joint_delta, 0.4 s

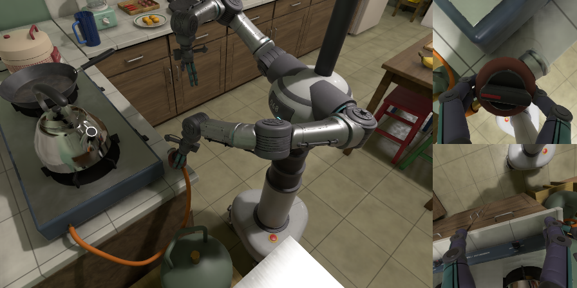R joints 152 52 43 100 -55 -92 -56, 308 -256 1038, 0 0 -100, 0 100 0, 83, tips 0 -50 96, 8 49 97, -8 49 97. L joints 99 -4 66 65 96 53 -55, 430 -71 866, 32 -22 -92, -57 -82 0, 51, tips 0 32 95, 8 -31 97, -8 -30 97. Torso joints 271. Camera 577 479 1527, -32 -61 -73, -89 45 1

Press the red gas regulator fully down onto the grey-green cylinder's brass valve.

R500500500501500500500500 L576562447660439506778485t500459481i500537487m500535488
